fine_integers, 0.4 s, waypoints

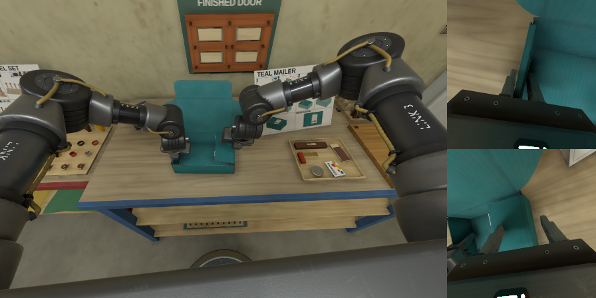R 568 -86 96, 48 12 -87, -11 -97 -20, 76. L 591 155 27, 44 16 -88, -9 -97 -22, 23. Base. Camera 122 -7 620, 62 -6 -78, -9 -100 0
56827,-8576,9560,-28752,2386,-7158,7616,59129,15462,2722,-28640,2001,-6559,2294,0,0,0

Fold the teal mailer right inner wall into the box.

57174,-7303,6641,-29512,2088,-7199,5234,59409,15590,1621,-28500,2068,-6973,1829,2,0,2
